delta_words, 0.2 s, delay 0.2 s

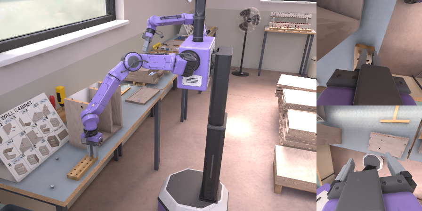R -91 491 2013, -29 91 -30, 2 32 95, 94. L -319 826 1186, 0 100 0, 95 0 -32, 19. Base. Camera 1663, 0 42 91, 100 -1 0

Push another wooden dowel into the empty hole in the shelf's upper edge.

R right 0 L right 0 close 19 B500500500
